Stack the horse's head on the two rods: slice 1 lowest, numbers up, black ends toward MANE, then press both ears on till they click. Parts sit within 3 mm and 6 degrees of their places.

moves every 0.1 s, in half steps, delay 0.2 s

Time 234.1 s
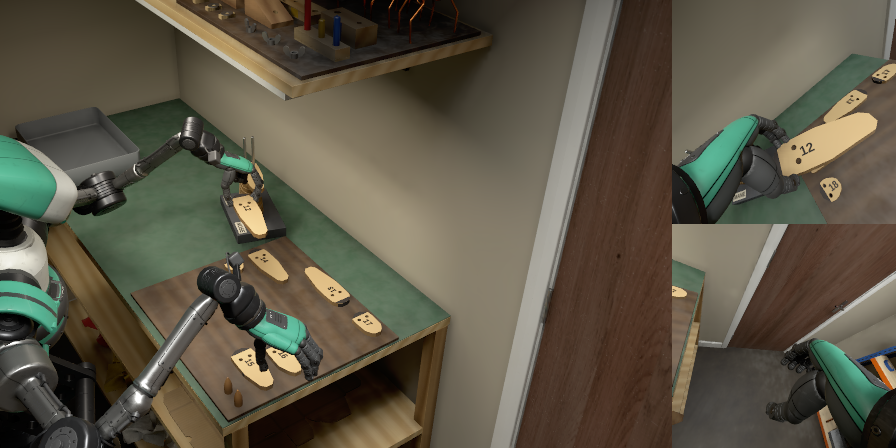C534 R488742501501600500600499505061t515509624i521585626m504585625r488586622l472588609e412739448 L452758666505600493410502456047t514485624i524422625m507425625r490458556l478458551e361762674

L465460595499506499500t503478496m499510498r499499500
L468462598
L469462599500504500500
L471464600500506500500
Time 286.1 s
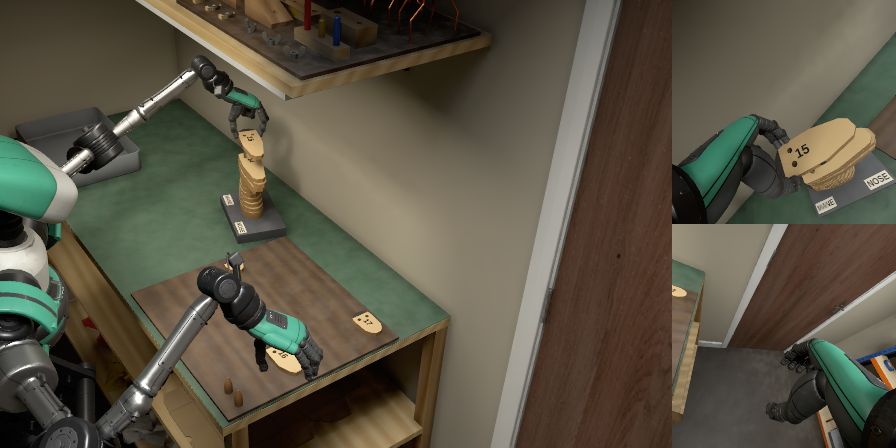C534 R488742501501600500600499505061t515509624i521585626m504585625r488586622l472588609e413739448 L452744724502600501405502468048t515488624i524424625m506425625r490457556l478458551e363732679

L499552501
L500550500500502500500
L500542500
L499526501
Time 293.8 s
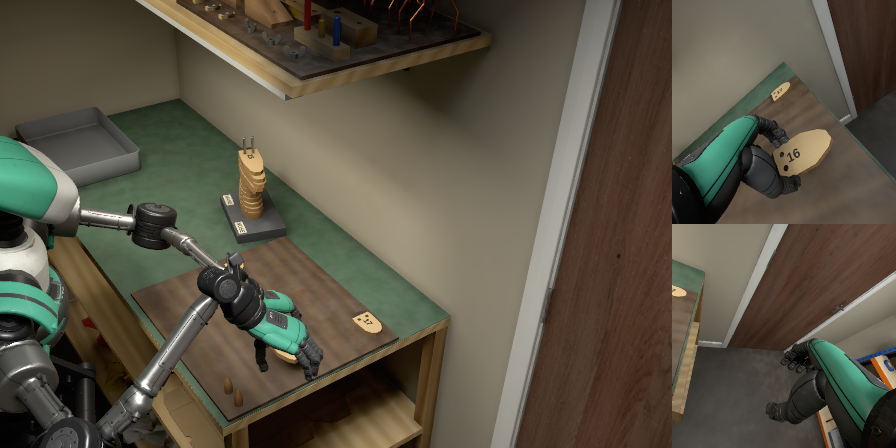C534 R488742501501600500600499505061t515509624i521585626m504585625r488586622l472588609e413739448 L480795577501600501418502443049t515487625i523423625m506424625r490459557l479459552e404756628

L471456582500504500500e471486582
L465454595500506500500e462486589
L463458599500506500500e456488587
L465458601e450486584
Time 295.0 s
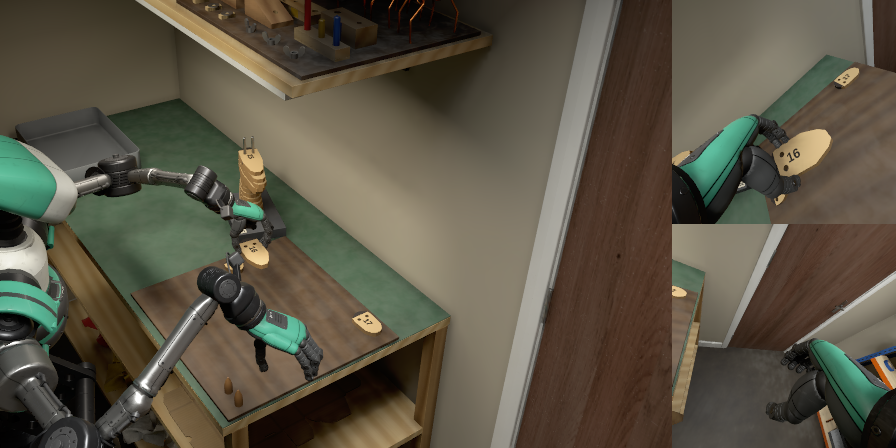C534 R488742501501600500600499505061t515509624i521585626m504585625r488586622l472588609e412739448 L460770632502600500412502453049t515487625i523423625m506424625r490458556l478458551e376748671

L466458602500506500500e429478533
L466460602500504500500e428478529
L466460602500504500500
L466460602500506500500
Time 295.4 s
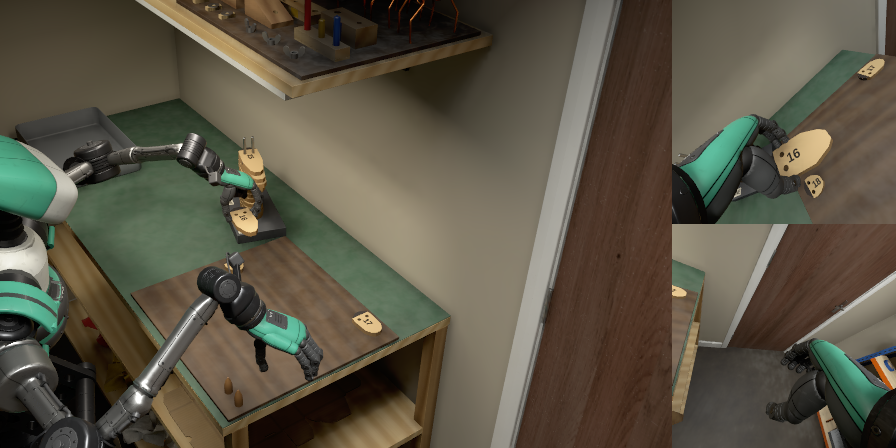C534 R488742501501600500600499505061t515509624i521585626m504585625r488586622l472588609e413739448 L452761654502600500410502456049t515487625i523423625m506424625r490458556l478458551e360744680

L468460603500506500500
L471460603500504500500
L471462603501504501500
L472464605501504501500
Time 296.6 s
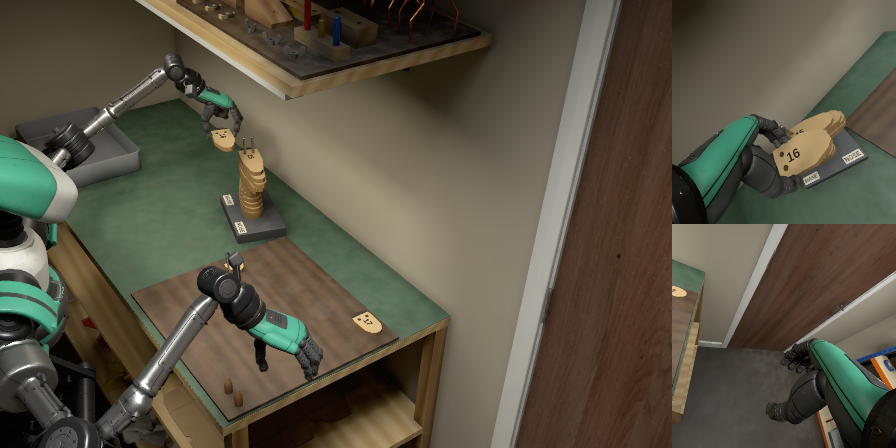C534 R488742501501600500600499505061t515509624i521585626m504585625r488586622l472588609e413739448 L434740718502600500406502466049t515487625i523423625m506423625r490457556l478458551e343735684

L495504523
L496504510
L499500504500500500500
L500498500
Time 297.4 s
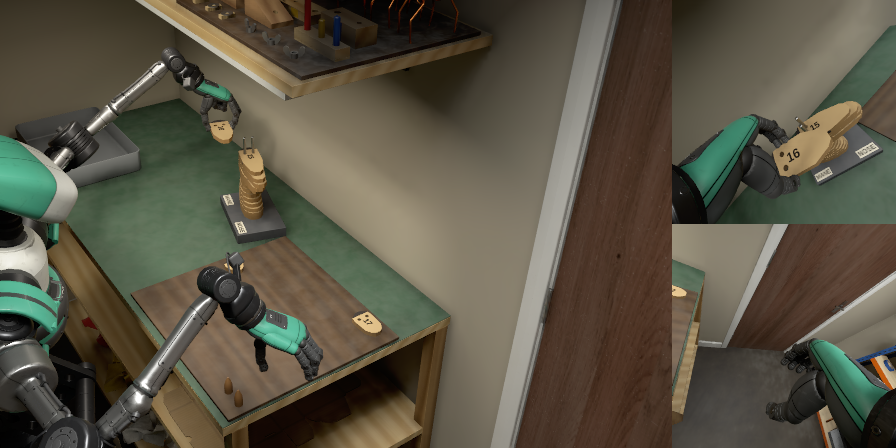C534 R488742501501600500600499505061t515509624i521585626m504585625r488586622l472588609e413739448 L433739726502600501405502468049t515487625i523423625m506423625r490457556l478458551e346734683

L539502487
L557504482
L563504482
L566502481
L559502483
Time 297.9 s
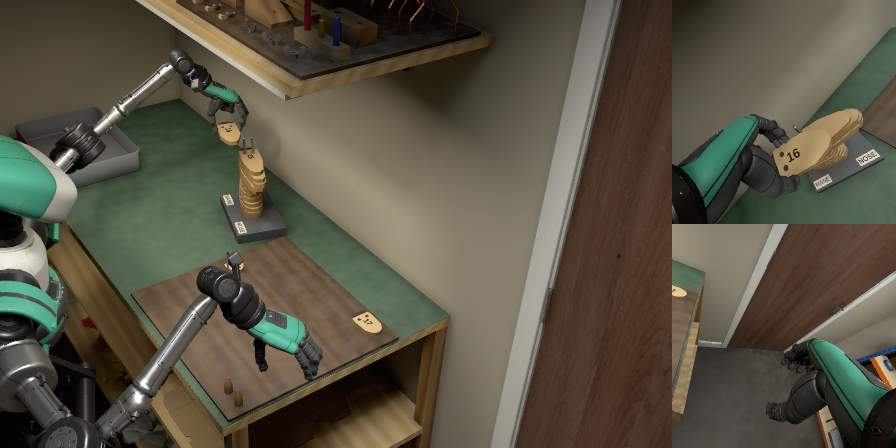C534 R488742501501600500600499505061t515509624i521585626m504585625r488586622l472588609e413739448 L439740724502600500405502468049t515487625i523423625m506423625r490457556l478458551e352734682

L542506487
L522510493
L508514497
L501516499
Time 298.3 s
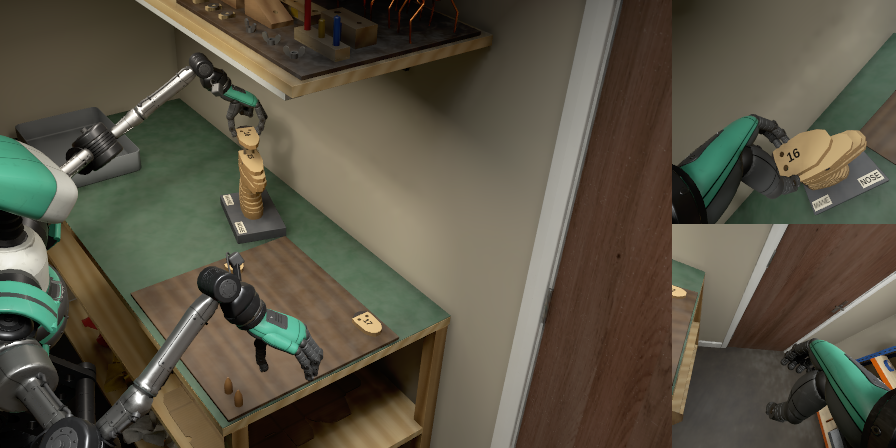C534 R488742501501600500600499505061t515509624i521585626m504585625r488586622l472588609e413739448 L451741721501600500405502468049t515487625i523423625m506423625r490457556l478458551e362732679

L500512500
Lt503478496
hold
hold
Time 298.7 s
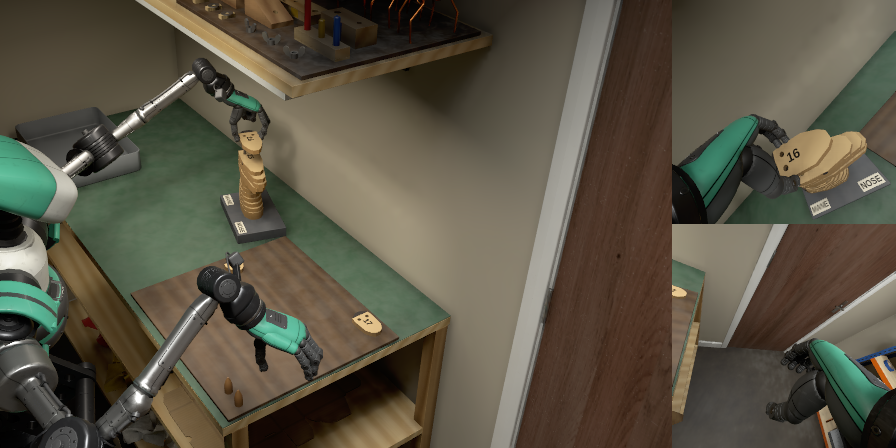C534 R488742501501600500600499505061t515509624i521585626m504585625r488586622l472588609e413739448 L453744720502600501405502468049t515487625i523423625m506423625r490457556l478458551e362734679

hold
L500506500t501479496m500511497
L500520500
L499532501
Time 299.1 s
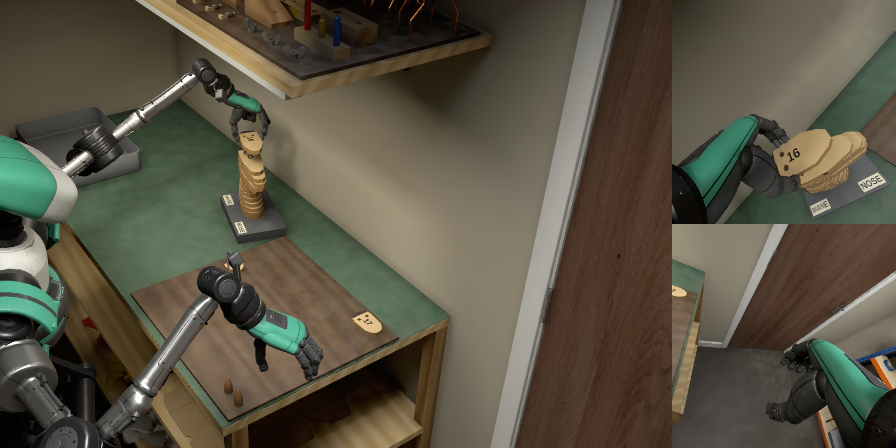C534 R488742501501600500600499505061t515509624i521585626m504585625r488586622l472588609e413739448 L453744720502600501405502468049t515487624i523423625m506423625r490457556l478458551e362734679

L499538501
L500536500
L499532499
L499520499
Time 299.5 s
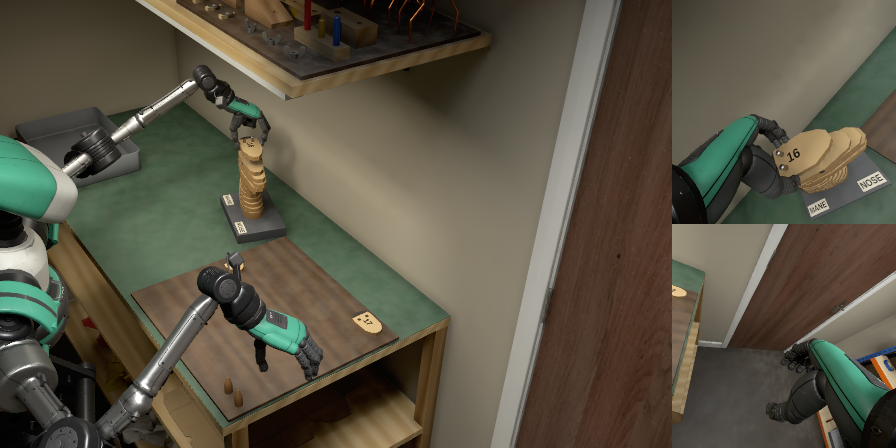C534 R488742501501600500600499505061t515509624i521585626m504585625r488586622l472588609e413739448 L453750721502600501405502468049t515487624i523423625m507424625r490457556l478458551e360737680

L500510500
hold
hold
hold
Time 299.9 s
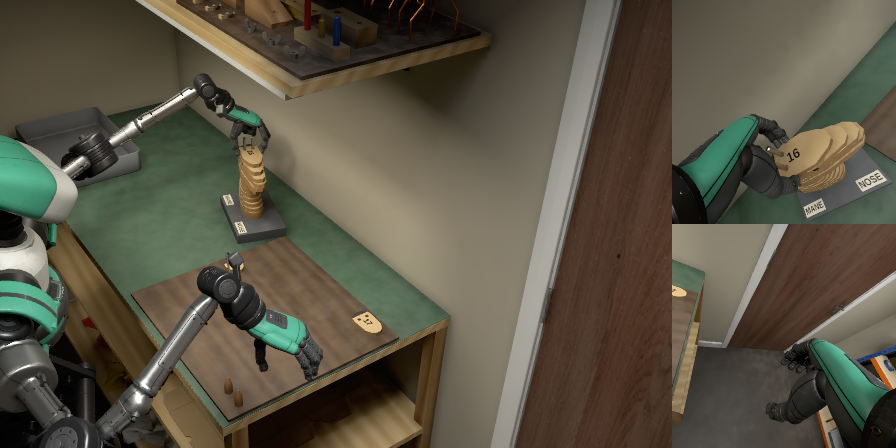C534 R488742501501600500600499505061t515509624i521585626m504585625r488586622l472588609e413739448 L452755721502600501405502468049t515487624i523423625m507424625r490457556l478458551e358739681

Lt501489499i500505499m500505499
L500502500t500501500i500501500m500501500
Li500499500m500499500
Lt500501500i500498500m500498500
Lt500501500i500497500m500497500
L499496501t500502500i500497500m500497500
L497482503t500507500i500492500m500491500r500500503l500501503
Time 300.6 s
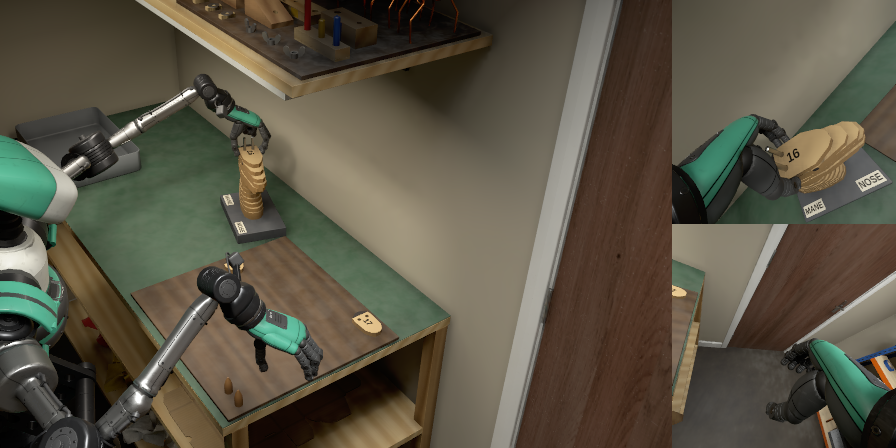C534 R488742501501600500600499505061t515509624i521585626m504585625r488586622l472588609e413739448 L453755720502600501405502468053t515490624i524421625m507422625r490457556l478458551e358739680

L499466501500498500500t500505500i500492500m500491500r500501504
L509458481499496499500i500494500r500502507l501502506
L522462455500496500500l500501504
L534470431500494500500r500499503l500500503
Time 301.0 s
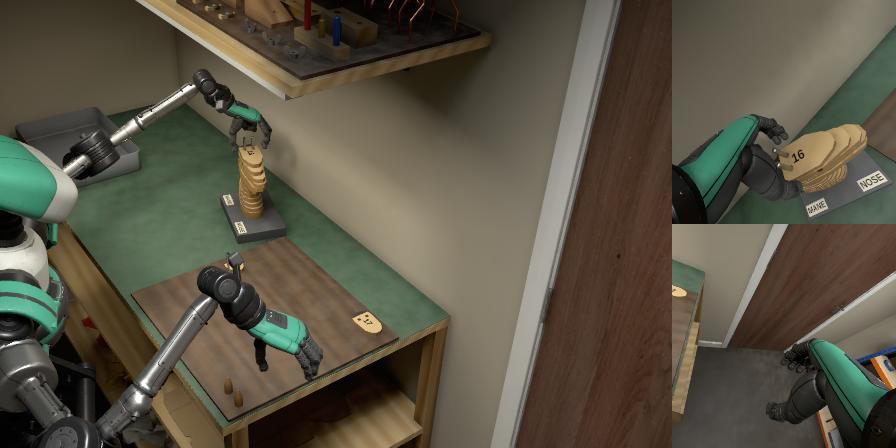C534 R488742501501600500600499505061t515509624i521585626m504585625r488586622l472588609e413739448 L452751721502600500406502467067t515495624i524413625m507413625r490458559l478459553e359738680

L543480412500492500500r500500502l500500502
L545492406500492500500r500500502
L548502403500494500500r500501502
L548514406500494500500l501500501e529502486
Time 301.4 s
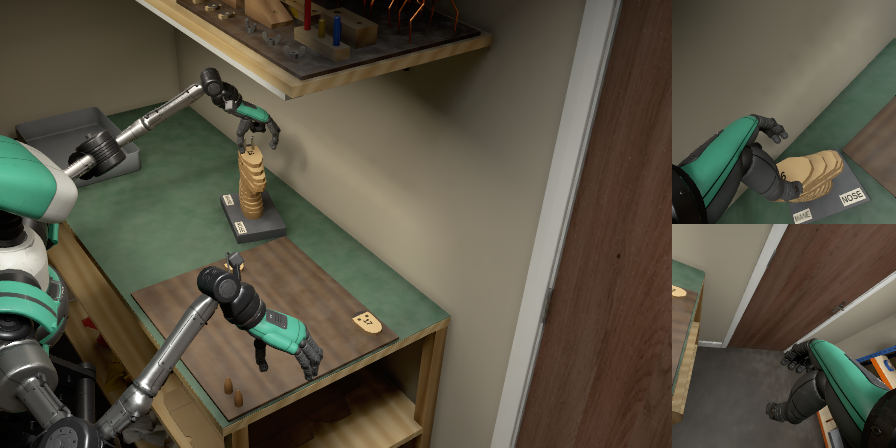C534 R488742501501600500600499505061t515509624i521585626m504585625r488586622l472588609e413739448 L460745706502600501407502462069t515495624i524412625m507411625r490459564l478460558e364737679

L550524410500492500500
L550536416500492500500
L549550420500494500500
L549558426499494499500
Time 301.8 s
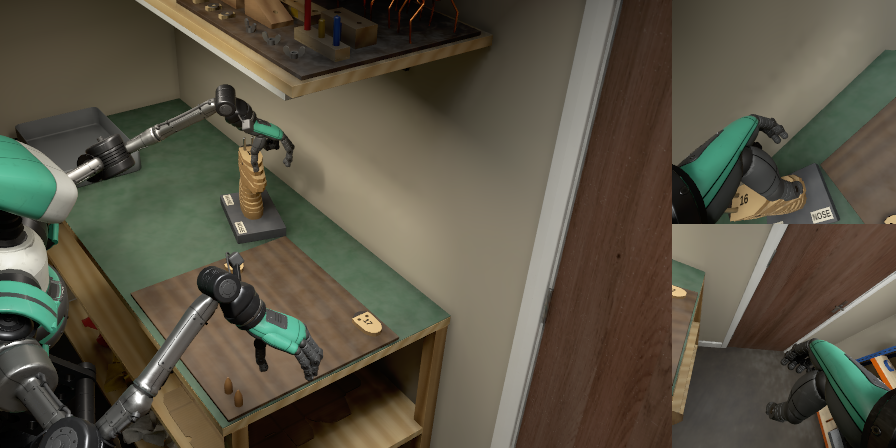C534 R488742501501600500600499505061t515509624i521585626m504585625r488586622l472588609e413739448 L471749687502600501410502457069t515495624i524412625m507411625r490459566l479461559e370738676

L548564430499492499500
L548566433500492500500
L547570434500492500500
L547572437500492500500
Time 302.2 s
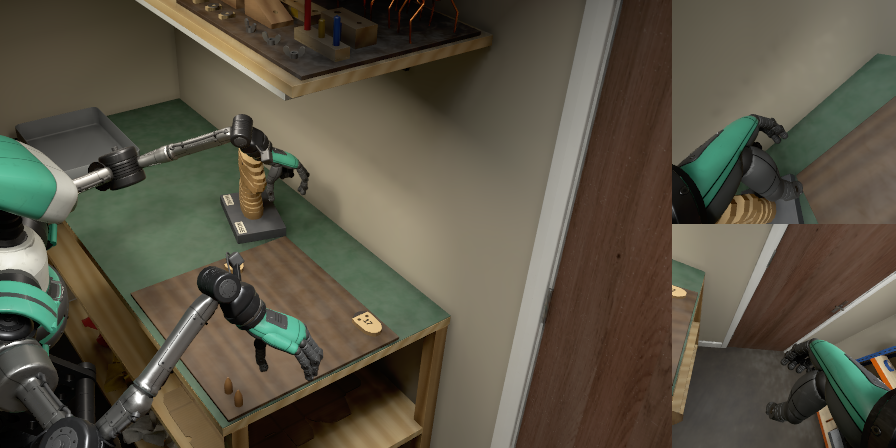C534 R488742501501600500600499505061t515509624i521585626m504585625r488586622l472588609e413739448 L481762671502600501412502453069t515495624i524412625m507411625r490459566l479461559e378742671

L545574439500494500500
L545574439500494500500
L543576439500492500500e533520455
L538574443501492499500e532518456
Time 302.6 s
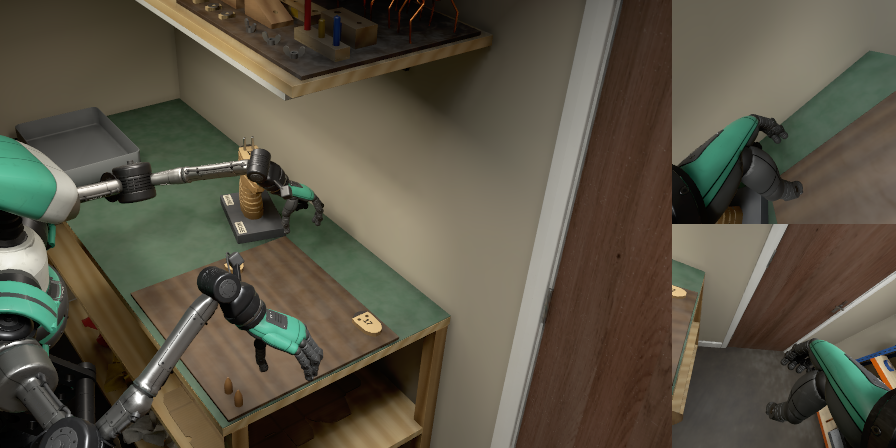C534 R488742501501600500600499505061t515509624i521585626m504585625r488586622l472588609e413739448 L491777658501600501414501448069t515495624i524412625m507411625r490459566l479461559e386748663

L535570453500494497500e528520458
L524560468499496499500
L512544481500496500500
L504522493
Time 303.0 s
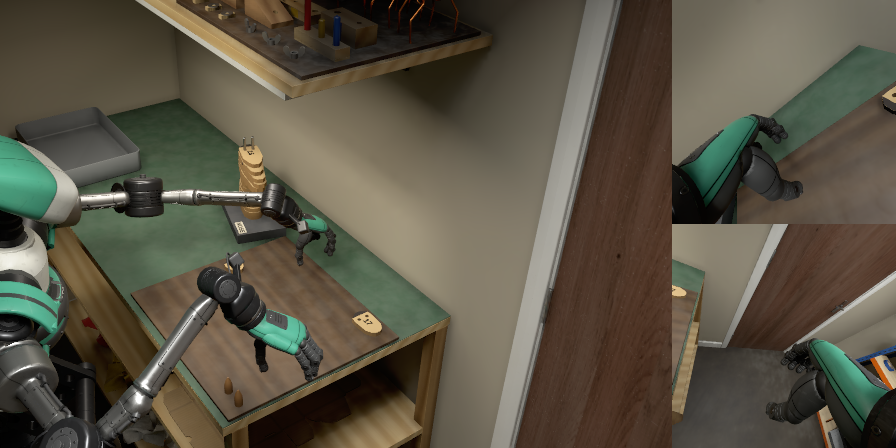C534 R488742501501600500600499505061t515509624i521585626m504585625r488586622l472588609e413739448 L499792647501600501417502444069t515495624i524412625m507411625r490459566l479461559e394752653

hold
L499500501
hold
B500499500
L500498500 B503493500
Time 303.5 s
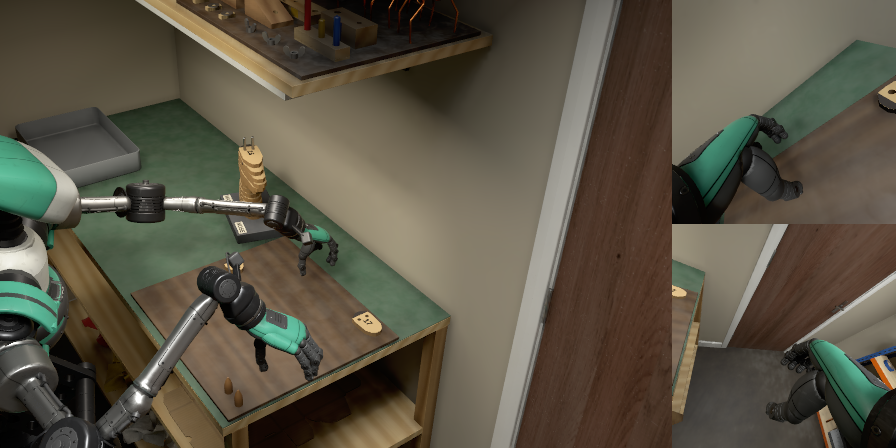C534 R488742501501600500600499505061t515509624i521585626m504585625r488586622l472588609e413739448 L500797646501600501418502443069t515495624i524412625m507411625r490459566l479461559e395754650

B507481500
B513466500
B517454500
B521446500
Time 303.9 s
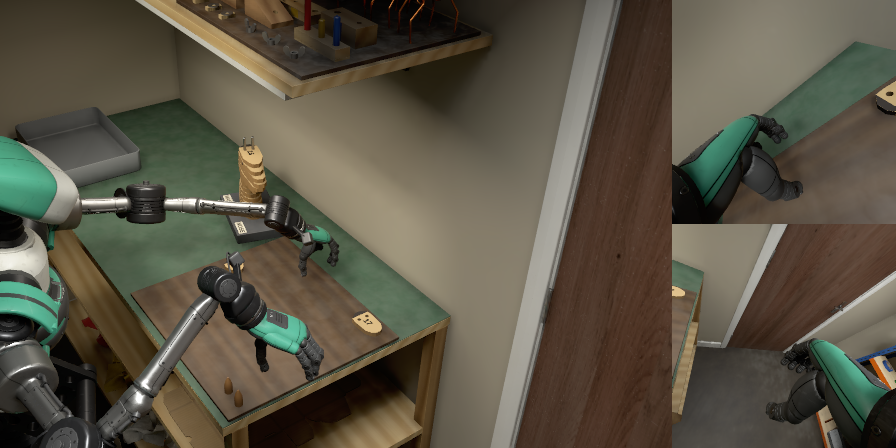C534 R489741500501600500600499505061t515509624i521585626m504585625r488586622l472588609e415739445 L501797644502600500418502443069t515495624i524412625m507411625r490459566l479461559e397754647

B522443500
B522443500
B520447500
B517454500
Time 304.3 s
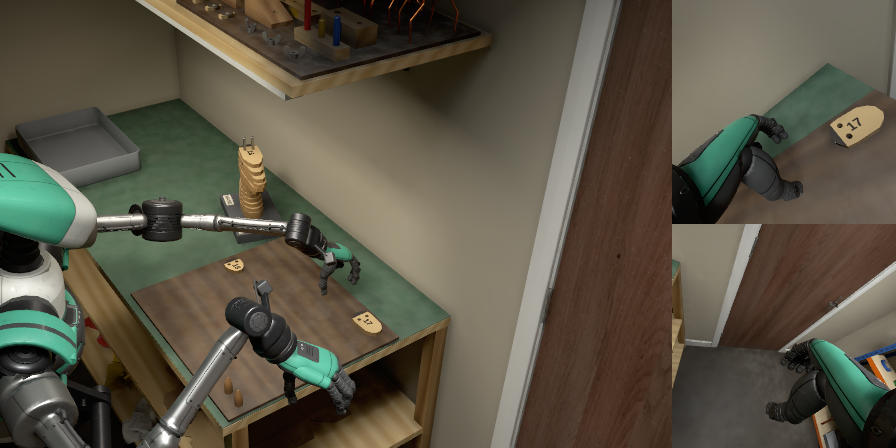C534 R504742479501600500600499505061t515509624i521585626m504585625r488586622l472588609e428739427 L516797624501600501418502443069t515495624i524412625m507411625r490459566l479461559e411754629

B513465500
B508478500
hold
hold
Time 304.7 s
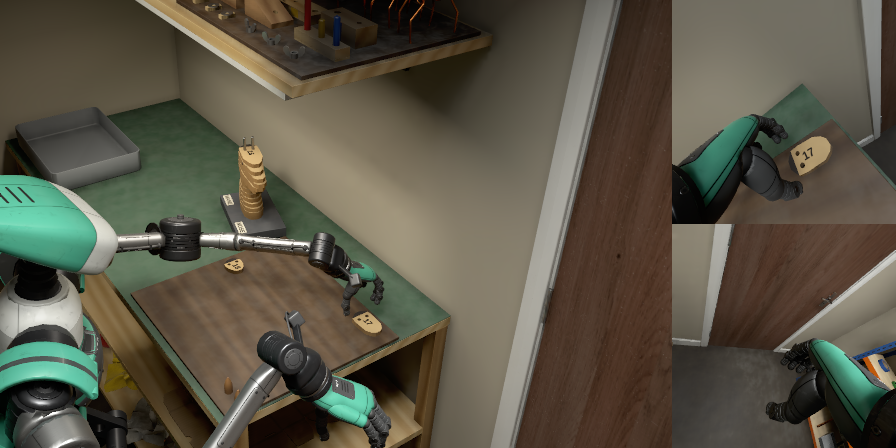C534 R516742462500600501600500505061t515509624i521585626m504585625r488586622l472588609e440739410 L528797607501600501418502443069t515495624i524412625m507411625r490459566l479461559e423754612

hold
hold
hold
hold
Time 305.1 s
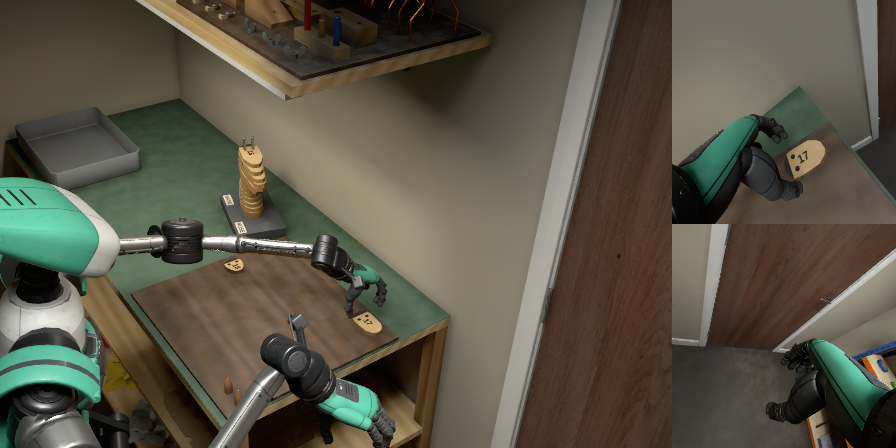C534 R516741462501600500600499505061t515509624i521585626m504585625r488586622l472588609e441739408 L528797607502600501418502443069t515495624i524412625m507411625r490459566l479461559e424754610

hold
hold
hold
hold
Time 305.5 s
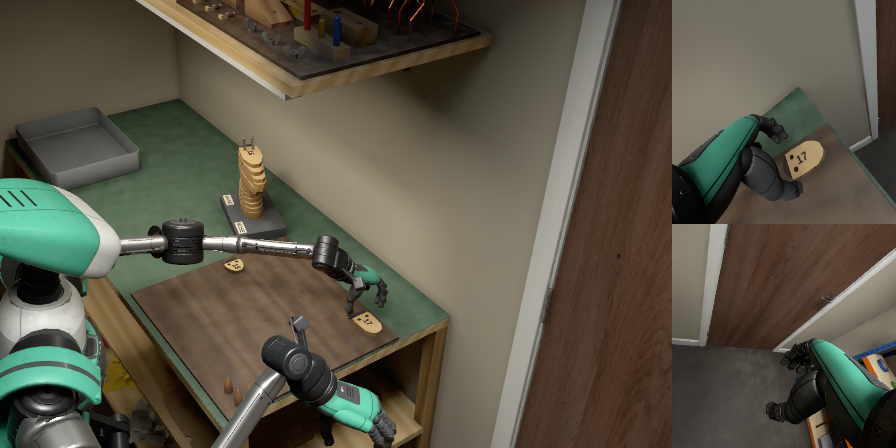C534 R517742461501600500600499505061t515509624i521585626m504585625r488586622l472588609e441739408 L529797606501600501418502443069t515495624i524412625m507411625r490459566l479461559e424754610

hold
hold
hold
hold
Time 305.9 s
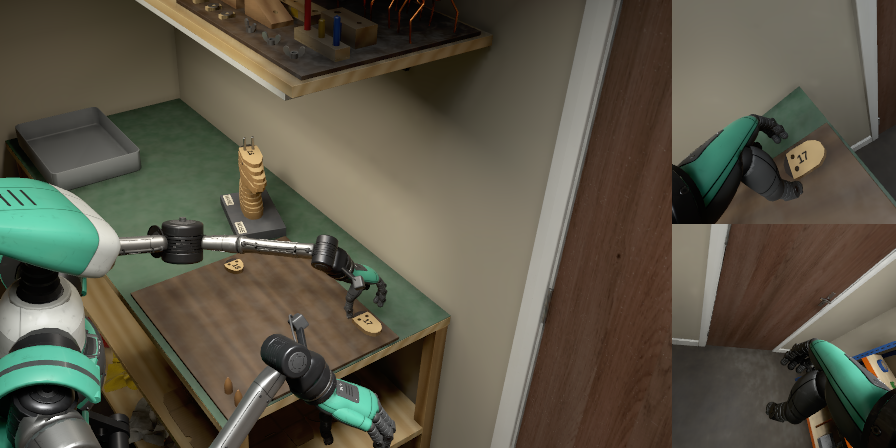C534 R517742461501600500600499505061t515509624i521585626m504585625r488586622l472588609e441739408 L529797606501600501418502443069t515495624i524412625m507411625r490459566l479461559e424754610

hold
L500502500t500499500i500501500m500501500
L500520500t500494500i500505500m500505500
L501538501
L501540501t500495500i500505500m500505500
L501530501t500495500i500505500m500505500
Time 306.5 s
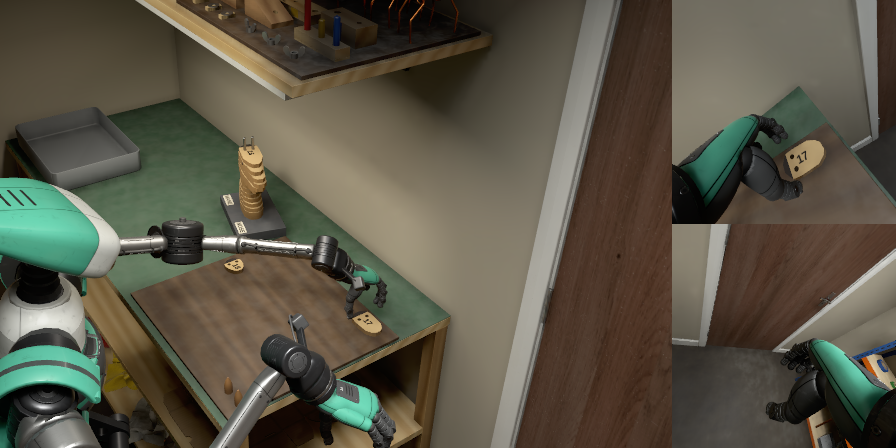C534 R517742461501600500600499505061t515509624i521585626m504585625r488586622l472588609e441739408 L529798606501600501418502443066t515494624i524414625m507413625r490459566l479461559e424755610

L500520500i500505500m500505500
L500512500t500496500i500505500m500505500
L500504500t500496500i500505500m500505500
Lt500496500i500505500m500505500
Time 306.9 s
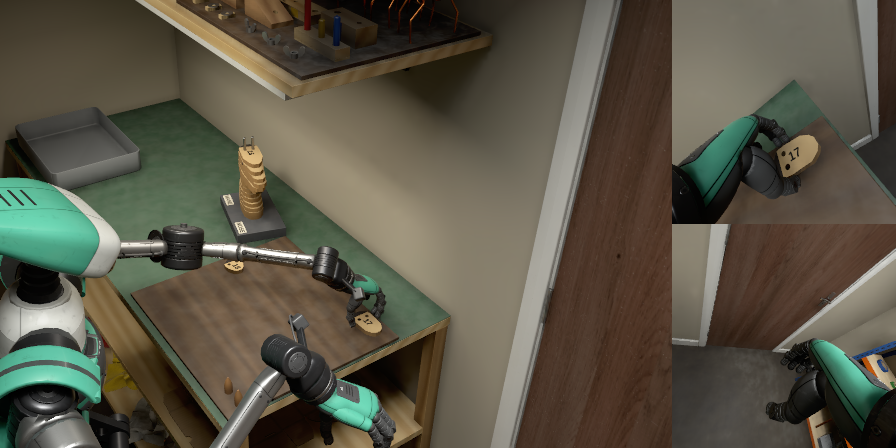C534 R517742461501600500600499505061t515509624i521585626m504585625r488586622l472588609e441739408 L529805606501600501418502443052t515487624i524420625m507420625r490459566l479461559e424757609

Lt500501500i500501500m500505500
Lt500496500i500502500m500502500
Lt501487498i499505499m499504498r500500498l500500499
L499496499t502479496i499509498m499507497r500500497l500500497
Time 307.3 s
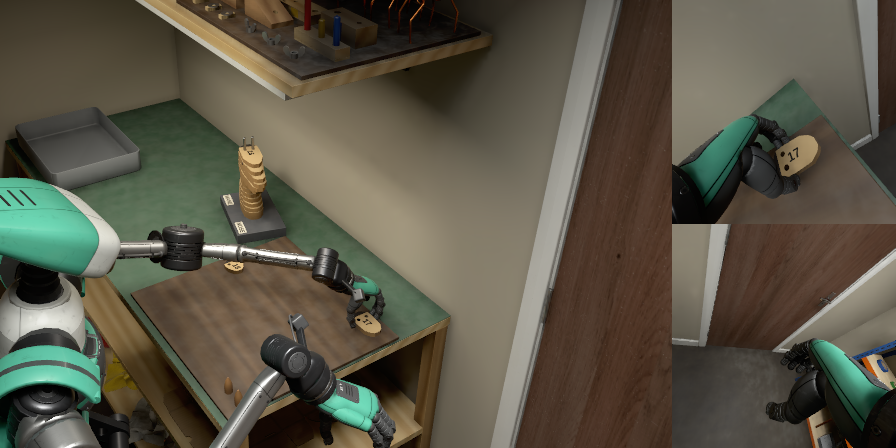C534 R517742461501600500600499505061t515509624i521585626m504585625r488586622l472588609e441739408 L529806606501600501418502443047t515487624i524424625m507425626r490459566l479461559e424757608

L499480499t502479496i499509498m499509497l501500497
L500458500t501479496i499511498m500511497r500500497
L500448500r500500497l501499498
L500452500l500499498
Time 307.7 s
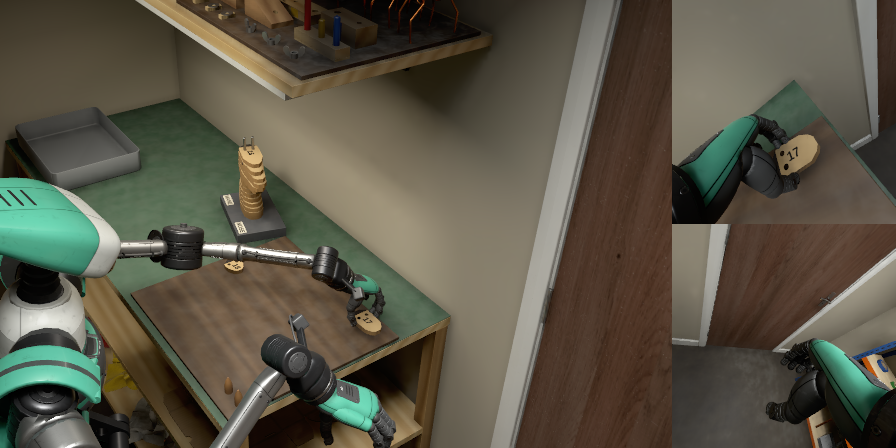C534 R517742461501600500600499505061t515509624i521585626m504585625r488586622l472588609e441739408 L529803606501600501418502443044t515484624i524424625m506425625r490460563l479461556e424757609

L499470501r500500497l500500498
L499488501l500500498
Lr500499497l500499498
hold
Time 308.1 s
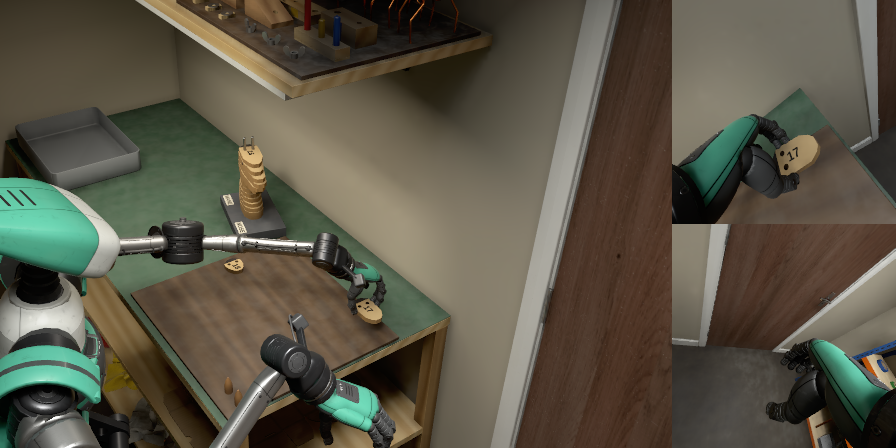C534 R517742461501600500600499505061t515509624i521585626m504585625r488586622l472588609e441739408 L529795606502600501418502443044t515484624i524425625m506425625r490460560l479460554e424754610

L499496501
L491484510r500499499l500499499
L480470525500502500500
L462456544500506500500
